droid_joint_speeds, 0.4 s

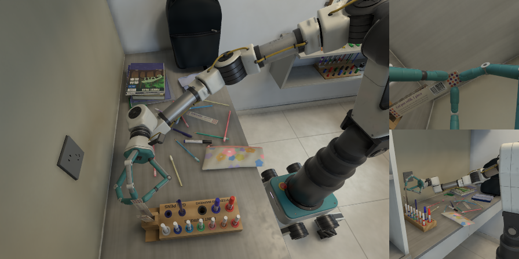R joints 64 22 -76 47 -11 61 132, 737 85 218, 10 99 1, 88 -10 47, 22, tips 0 -17 167, 14 8 167, -15 10 167. Torso joints 309. Base. Camera 622 250 697, -12 -60 -79, -97 23 -3

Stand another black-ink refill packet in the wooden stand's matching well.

[0.00, -0.04, -0.02, -0.09, 0.01, 0.06, -0.02, 0.96, 0.000, 0.000, 0.000, 0.000, 0.000, 0.000, 0.000, 0.000, 0.000, 0.000, 0.000, 0.000, 0.000]
